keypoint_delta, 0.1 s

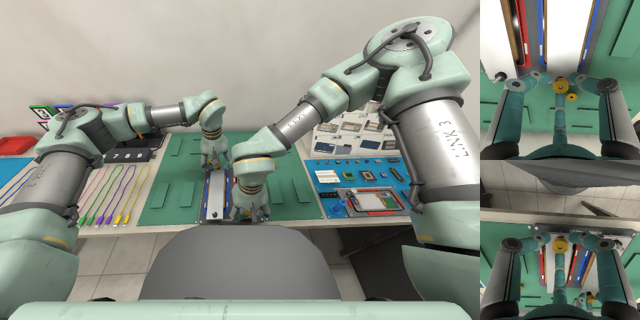R 25 472 210, 0 100 0, -92 0 40, 34, tips 0 -25 146, 22 12 146, -22 12 147. L -85 471 395, 0 100 0, -79 0 -61, 34, tips 0 25 146, 21 -13 147, -21 -12 146. Base. Head 0 48. Camera 524, 0 75 67, 100 0 0

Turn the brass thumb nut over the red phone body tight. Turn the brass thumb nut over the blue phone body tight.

R500500500492500503508500496t500503500i497498500m504498500 L500500500507501507492501494t500496500i496502500m503502500 B500500500
